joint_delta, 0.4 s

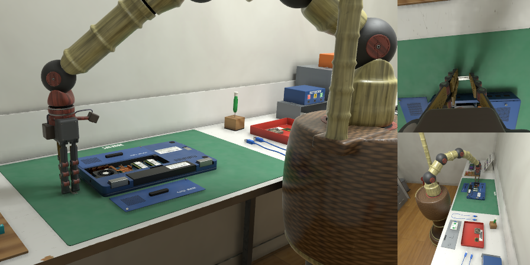R joints -51 52 26 52 0 50 -36, 500 586 21, -1 -1 -100, 100 -5 -1, 30. Torso joints 263. Base. Camera -498 965 448, 74 -61 -27, -63 -78 2

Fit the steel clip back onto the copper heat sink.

R499502501500499496501470 B500500500
